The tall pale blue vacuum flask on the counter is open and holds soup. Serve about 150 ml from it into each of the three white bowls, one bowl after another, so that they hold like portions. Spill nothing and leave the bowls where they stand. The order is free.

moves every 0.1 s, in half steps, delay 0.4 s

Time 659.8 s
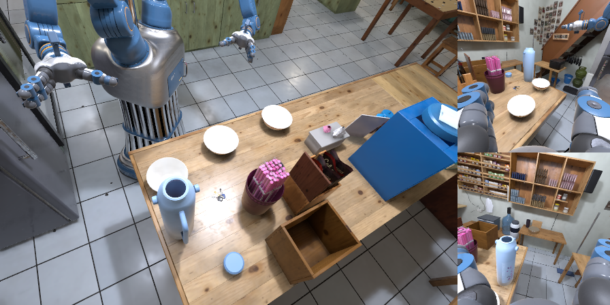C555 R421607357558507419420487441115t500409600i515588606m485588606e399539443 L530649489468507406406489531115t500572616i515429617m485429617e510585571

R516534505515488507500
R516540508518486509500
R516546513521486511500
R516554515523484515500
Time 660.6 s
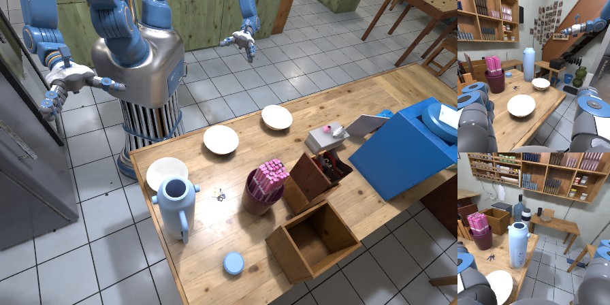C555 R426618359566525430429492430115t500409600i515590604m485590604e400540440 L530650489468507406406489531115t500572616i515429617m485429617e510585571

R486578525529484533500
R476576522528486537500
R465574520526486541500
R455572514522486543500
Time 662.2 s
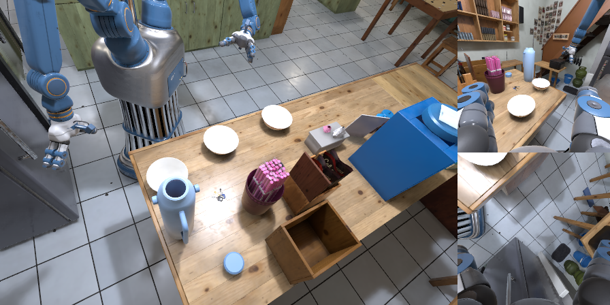C555 R398670355501595470478471407115t500409600i515590604m485590604e405553413 L530650489468507406406489531115t500572616i515429617m485429617e510585571

R576494423464462493500e507530467
R589494436468460487500e505532467
R600494453473456480500e504534469
R593494467479460474500e499534473
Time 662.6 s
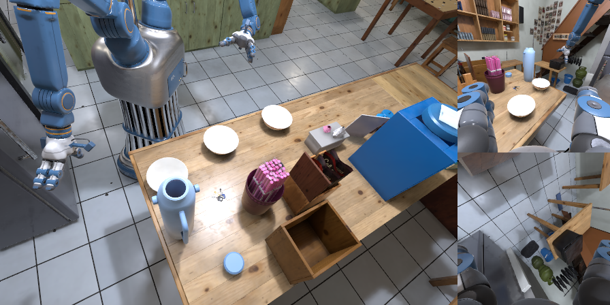C555 R399670334496584445502445416115t500409600i515590604m485590604e406559405 L530650489468507406406489531115t500572616i515429617m485429617e510585571

R568490475487468468500e492532476
R548490486495472463500e487530480
R539494499502474463500e484530480
R528498504511478464500e483530482
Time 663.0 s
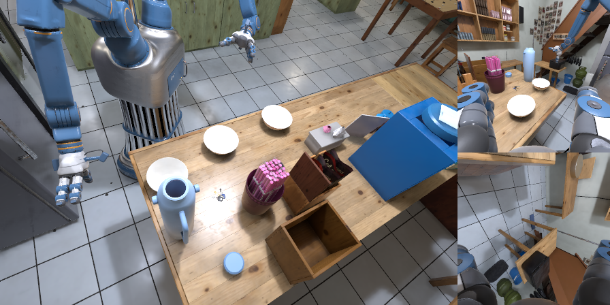C555 R418669319523567429519426435115t500409600i515590604m485590604e407566398 L530650489468507406406489531115t500572616i515429617m485429617e510585571

R512496500518486464500
R501498498525494466500
R496498502528496468500
R493502507530494472500
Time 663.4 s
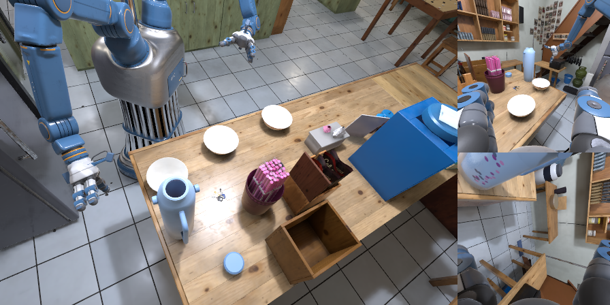C555 R431667316553554435512419443115t500409600i515590604m485590604e405573393 L530650489468507406406489531115t500572616i515429617m485429617e510585571

R491504511531494475500e478526490
R489508514533496479500e477524492
R501520517534496477500
R524540522535498472500
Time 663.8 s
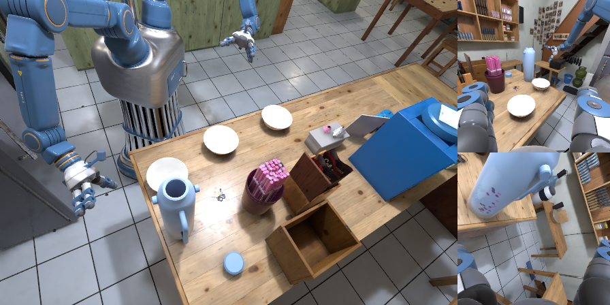C555 R432667316571548448496429430115t500409600i515590604m485590604e401579390 L530650489468507406406489531115t500572616i515429617m485429617e510585571

R537552524534500470500
R539550525533500471500
R532544523532500473500
R526536522527500477500
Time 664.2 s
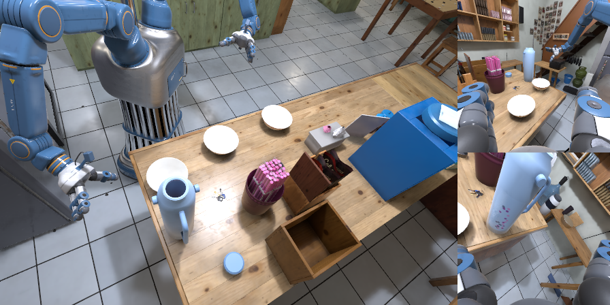C555 R431669319581545462488450414115t500409600i515590604m485590604e397585388 L530649489468507406406489531115t500572616i515429617m485429617e510585571

R522532521522500481500
R519526519520500484500
R516522515518500488500
R511516512514500490500
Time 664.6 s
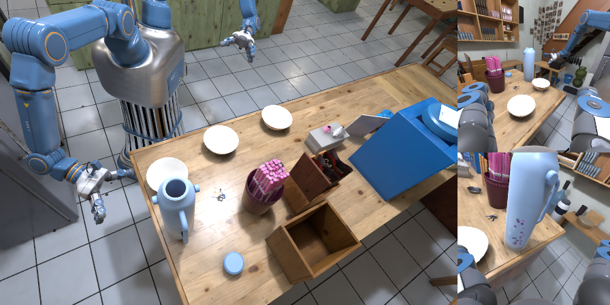C555 R439680325590535473480477405115t500409600i515590604m485590604e397598383 L530650489468507406406489531115t500572616i515429617m485429617e510585571

R508510510508500491500
R504506505505500496500
hold
R500500500500500500500
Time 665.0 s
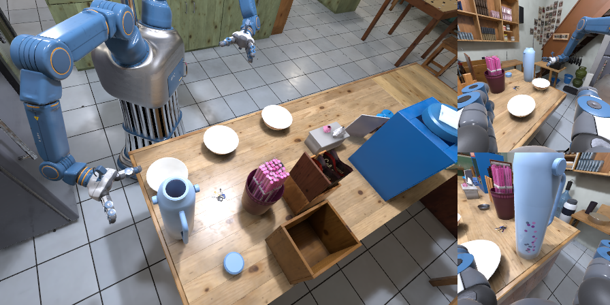C555 R444686329594527478478495403115t500409600i515590604m485590604e397606381 L530650489468507406406489531115t500572616i515429617m485429617e510585571

hold
hold
R508504498t500502502i500499500m500499500
R519512496499500497500t500507507i500494505m500494505
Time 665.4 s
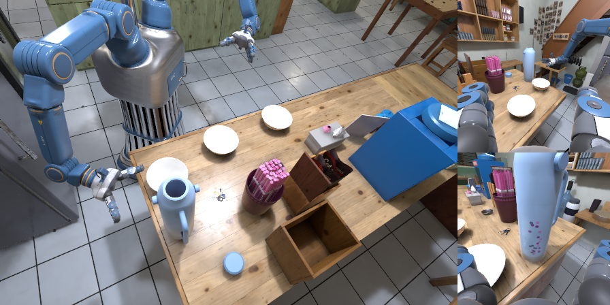C555 R445688330595524479478500402115t500409600i515590604m485590604e397608381 L530650489468507406406489531115t500572616i515429617m485429617e510585571

R539524492498500489500t500511510i500490508m500490508
R555532488495500482500t500511510
R566532486494500477500t500512508
R569528485495502475500t500510507i500496502m500496502
R569522485497502479500t500505503i500494503m500494503
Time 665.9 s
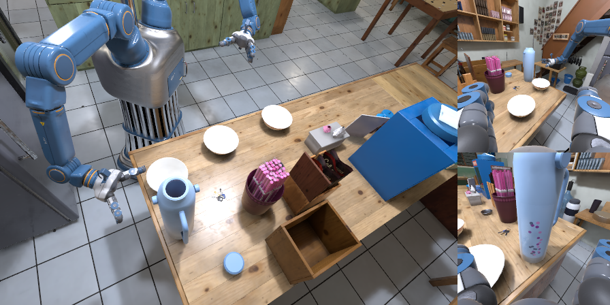C555 R447689329595523479478500402115t500410602i515587606m485587606e397610380 L530650489468507406406489531115t500572616i515429617m485429617e510585571

R570516484497500486500t500501501i500494503m500494503
R564512486498500492500t500502501i500499500m500499500
R555506488
R541502491i500503498m500503498
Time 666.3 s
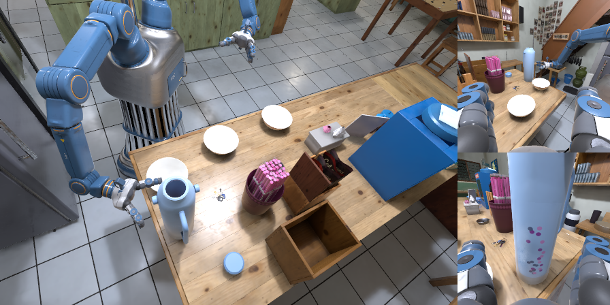C555 R460696326597507478478500402115t500423613i515577614m485577614e402627379 L530650489468507406406489531115t500572616i515429617m485429617e510585571

R530502494
R522502495i500505497m500505497
R517500499i500506496m500506496
Ri500506496m500506496
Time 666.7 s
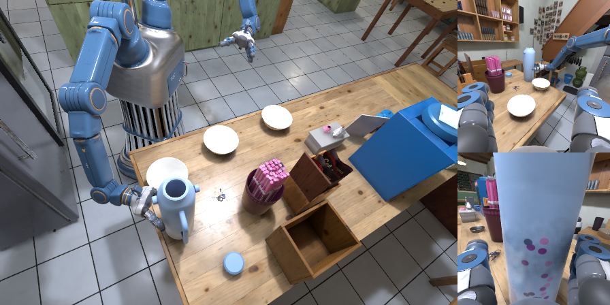C555 R475699323598500478478500402115t500426614i515570618m485570618e410637380 L530650489468507406406489531115t500572616i515429617m485429617e510585571

Ri500505496m500505496
R502498501i499504496m500504496
Ri499503496m500503496
Ri500503496m500503496
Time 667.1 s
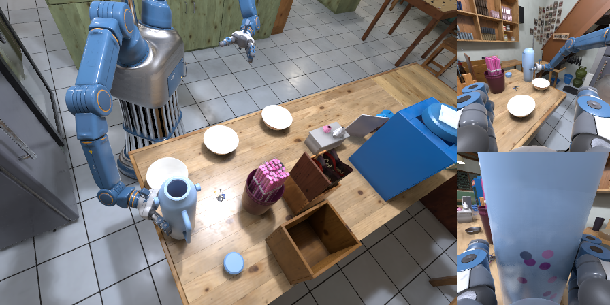C555 R479699322597500478478500403115t500427615i516571618m485571617e414639380 L530650489468507406406489531115t500572616i515429617m485429617e510585571

R504500501i500498499m500498499
R507500500i500498501m500498501
hold
hold
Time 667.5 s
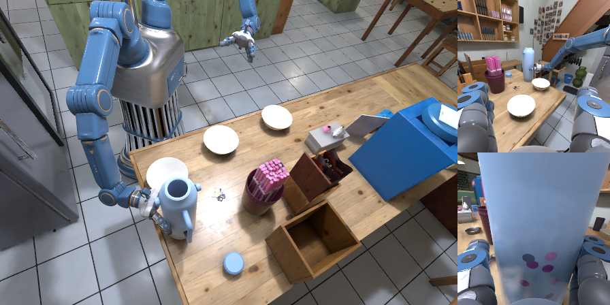C555 R480699322598500478478500402115t500427615i515574616m485574616e414639380 L530650489468507406406489531115t500572616i515429617m485429617e510585571

Rt500503501i500493502m500493502
Rt500507501i500496502m500496502
Ri500494501m500495501
Rt500505500i500499500m500499500
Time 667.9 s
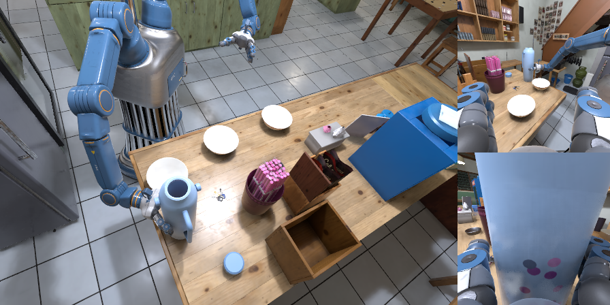C555 R481699322598500478478500402115t500427615i515573615m485573615e415639380 L530650489468507406406489531115t500572616i515429617m485429617e510585571

Rt500505500
Rt500505500
Rt500505500
Rt500504500
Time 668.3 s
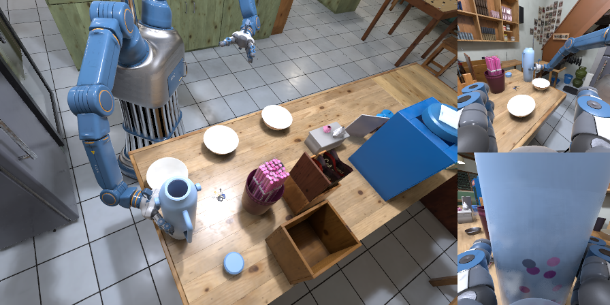C555 R481699322598500478478500402114t500433616i515569617m485569617e415639380 L530650489468507406406489531115t500572616i515429617m485429617e510585571

Rt500503501i500495502m500495502
Rt500513502i500486504m500486504
Rt500523501i500478504m500478504
Rt500527500i500476504m500477504
Rm500477503
Rt500527499
Ri500477503
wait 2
R504498501501500503500
R507496500501500506500
R516492498501500510500
R525488495502500516500
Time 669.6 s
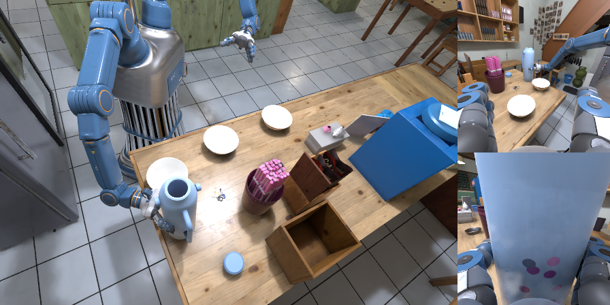C555 R481699322598500478478500402103t500441616i515566618m485566618e415639380 L530650489468507406406489531115t500572616i515429617m485429617e510585571

R528486494504500517500
R530484494504500519500
R528484494505500518500
R525484495503500514500
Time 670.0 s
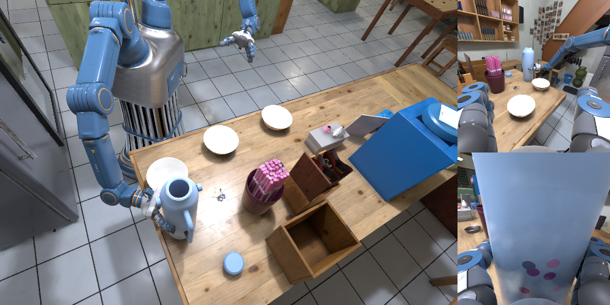C555 R482699321597504478478500402103t500440616i515566617m485566618e415636380 L530649489468507406406489531115t500572616i515429617m485429617e510585571

R516484498502500511500
R508480498
R501478498
R500476500500500500500i504477504m504478504
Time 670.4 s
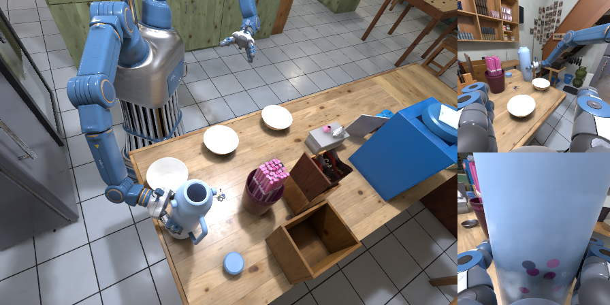C555 R488697320596518478478500403103t500440616i514566617m484566618e420627379 L530650489468507406406489531115t500572616i515429617m485429617e510585571

R499480502
R499478502
hold
hold
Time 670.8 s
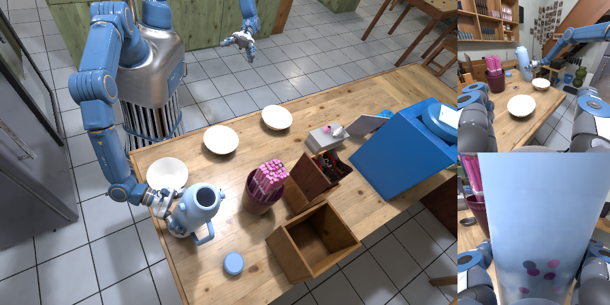C555 R491695319595523478478500403103t500440616i512566617m482565618e421623379 L530650489468507406406489531115t500572616i515429617m485429617e510585571

hold
hold
L498498503
R496492502498500499500i505477503m505478503
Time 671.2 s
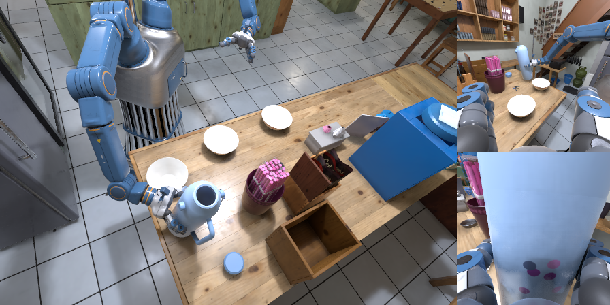C555 R491692319595524478477500403103t500440616i513566617m483566618e421621379 L530650489468507406406489531115t500572616i515429617m485429617e510585571

R496488502
R496482502
R496468502496500499500
R492452505492500502500
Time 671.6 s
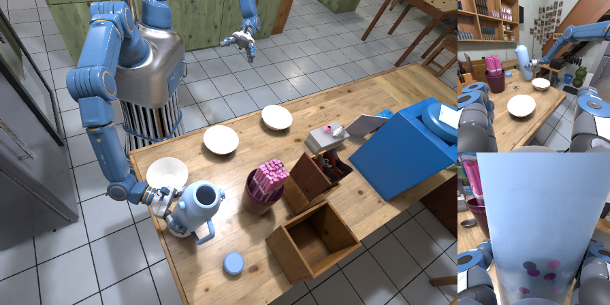C555 R491693319595524478478500403103t500440616i513566617m483566618e421621379 L530650489468507406406489531115t500572616i515429617m485429617e510585571

R483444504486500503500
R475448505478502505500e473444504
R468460505470502506500
R465472506467502507500
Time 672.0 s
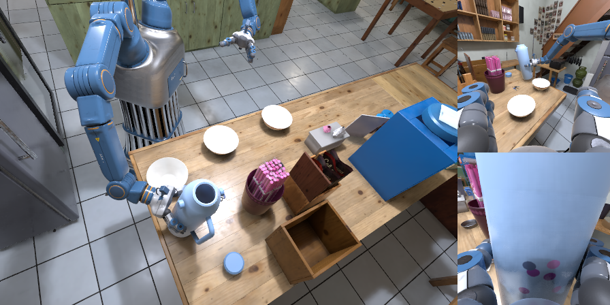C555 R491690319595523478477499403103t500440616i513566617m483566618e421618378 L530650489468507406406489531115t500572616i515429617m485429617e510585571

R463484505464502508500
R463492505463502509500
R463498505464502508500
R462502507463502505500i506478503m505480503
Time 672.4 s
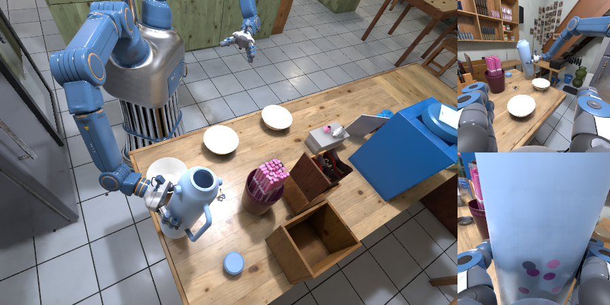C555 R486681320594523473477483404103t500440616i513566617m483565618e416607379 L530650489468507406406489531115t500572616i515429617m485429617e510585571

R461506505462500504500
R458508506461498501500
R453512506462496499500
R449518505462496499500
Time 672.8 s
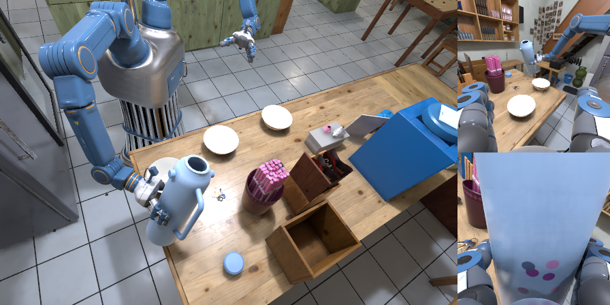C555 R478680321591521465477458412103t500440616i513565618m483565618e412604380 L530650489468507406406489531115t500572616i515429617m485429617e510585571

R442526505461496501500
R431538507463496502500
R429544506465496503500
R436544504465496503500
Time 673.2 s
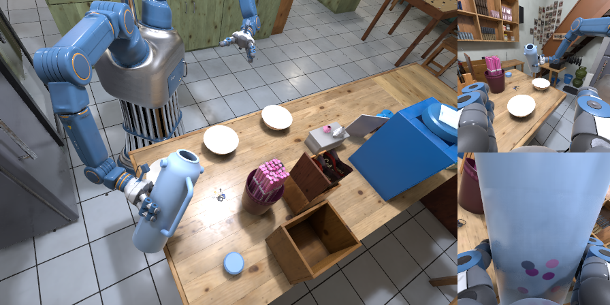C555 R469684322591513462478436427103t500439616i514565618m483564618e407609379 L530650489468507406406489531115t500572616i515429617m485429617e510585571

R450536501467496503500
R467528500472496503500i505481503m506482503
R479518499473496504500
R484514499475498505500
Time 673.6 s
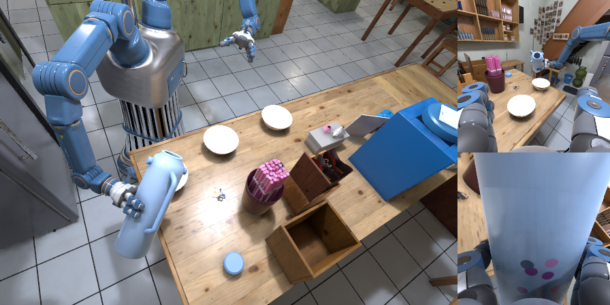C555 R455693322592505462482419445103t500438615i514564618m484564618e401622379 L530650489468507406406489531115t500572616i515429617m485429617e510585571

R487512498476500508500
R489510498477502506500
R492506497480502506500t499530500m505483502
R494506498482500505500
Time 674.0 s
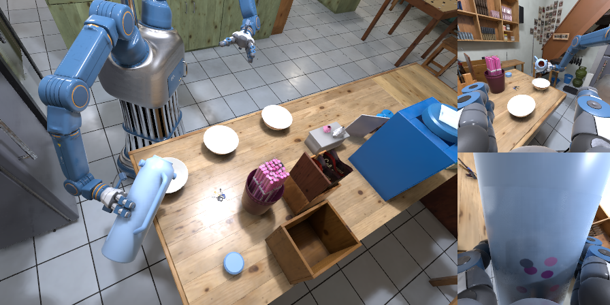C555 R447701322594500465486409462103t500438615i514564618m484563618e398634381 L530649489468507406406489531115t500572616i515429617m485429617e510585571

R497502498483500504500
R498500499486500503500
R498498499491500503500
hold
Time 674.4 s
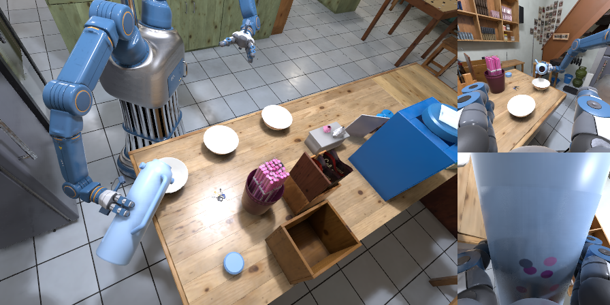C555 R445705321593500464491403476103t500438615i515563618m485563618e398639382 L530649489468507406406489531115t500572616i515429617m485429617e510585571

R499494502496500499500
hold
Rt499531500i501483502m502484502
hold
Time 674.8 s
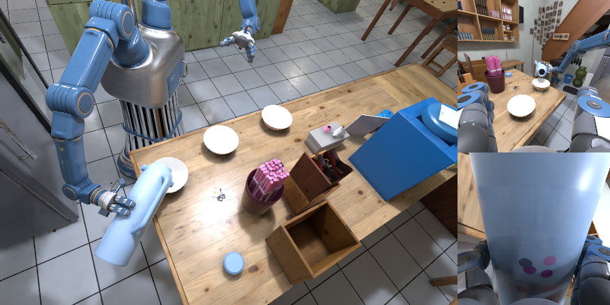C555 R444707321594500465494402483103t500438615i516563618m486563618e398642382 L530649489468507406406489531115t500572616i515429617m485429617e510585571

hold
hold
hold
R498490503
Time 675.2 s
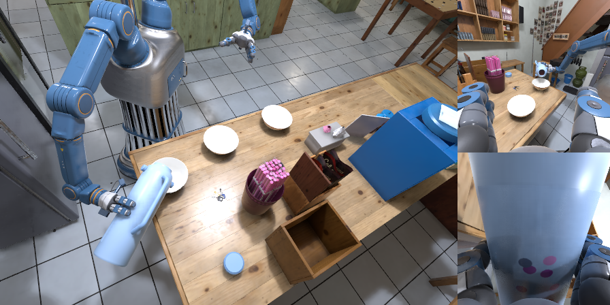C555 R444707321594500465494401484103t500438615i517563618m486563618e398642383 L530650489468507406406489531115t500572616i515429617m485429617e510585571

hold
hold
hold
hold
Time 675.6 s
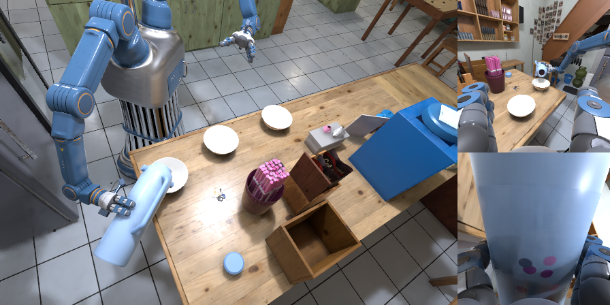C555 R444707321594500465494401484103t500438615i516563618m486563618e398642383 L530650489468507406406489531115t500572616i515429617m485429617e510585571

hold
hold
hold
hold
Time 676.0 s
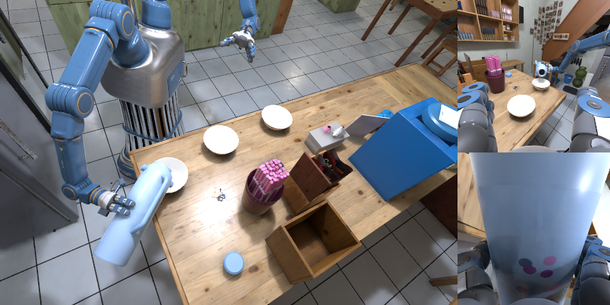C555 R444707321594500465494401484103t500438615i516563618m486563618e398642382 L530650489468507406406489531115t500572616i515429617m485429617e510585571

hold
hold
Rt500532500i500483502
hold
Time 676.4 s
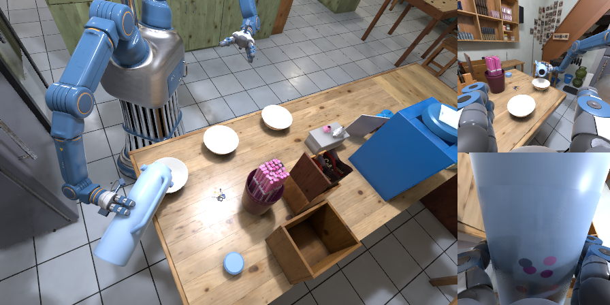C555 R444707321594500465494401484103t500438615i516563618m486563618e398642382 L530650489468507406406489531115t500572616i515429617m485429617e510585571

hold
hold
R499492502496500499500
R499492502492500502500
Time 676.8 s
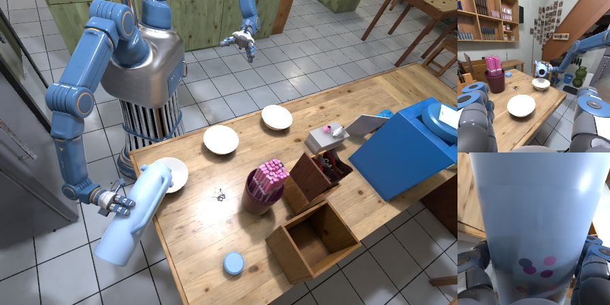C555 R444707321594500465494401484103t500438615i516563618m486563618e398642382 L530650489468507406406489531115t500572616i515429617m485429617e510585571

R499494502492500502500
R502492501492500502500
R501488503489500502500
R499484502489502502500
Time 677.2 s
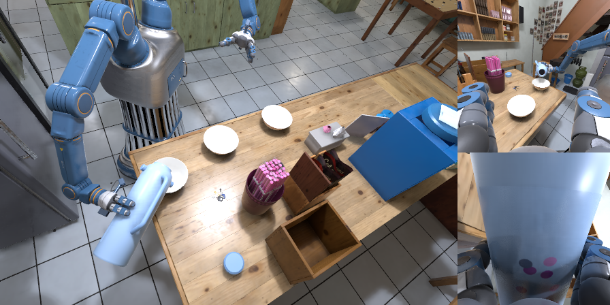C555 R444707321594500465494401485103t500438615i515563618m485563618e398642382 L530650489468507406406489531115t500572616i515429617m485429617e510585571

R499486502490502501500
R501488503492500502500
R501488503492500502500i500484503m503485502
R499486502493500500500
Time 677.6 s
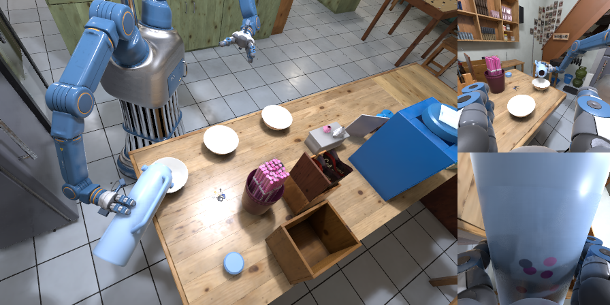C555 R444706321594500465496401490103t500438615i515563618m485563618e398641382 L530650489468507406406489531115t500572616i515429617m485429617e510585571

R499486502494500501500
R498488503
R499490504498500499500
R501490503497500498500
